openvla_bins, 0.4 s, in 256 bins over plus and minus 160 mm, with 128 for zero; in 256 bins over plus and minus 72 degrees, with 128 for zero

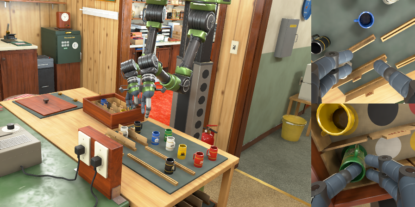R -137 24 1704, -11 92 37, -55 -37 75, 4, tips 0 -11 145, 12 11 146, -12 10 146. L -44 43 1380, -9 94 34, 16 35 -92, 29, tips 0 24 145, 12 -23 147, -12 -23 147. Base. Camera 675, 9 -94 -34

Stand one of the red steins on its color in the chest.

129 122 126 128 128 128 16 128 127 129 128 128 128 128 129 128 126 129 127 128 125 129 87 128 134 128 128 122 128 128 122 128 128 128 128
